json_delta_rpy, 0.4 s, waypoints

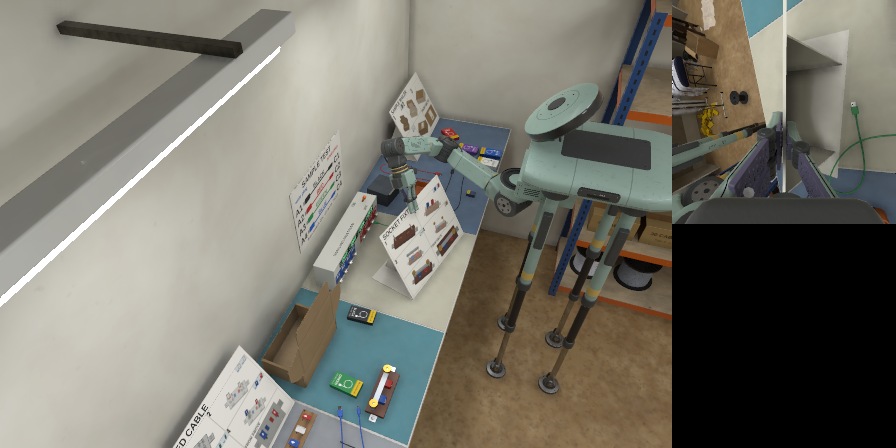R 574 208 248, -43 30 -85, 84 -20 -50, 3. Base. Camera 197 1523 1517, 34 -63 -70, -91 -41 -8

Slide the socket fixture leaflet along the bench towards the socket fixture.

{"arm": {"position": {"x": -71.7, "y": 89.6, "z": 10.9}, "rotation": {"roll": 0.3, "pitch": 0.5, "yaw": 13.0}, "grip": 0.00}, "base": {"forward": 0.1, "left": 0.0, "turn_left": 0.0}}
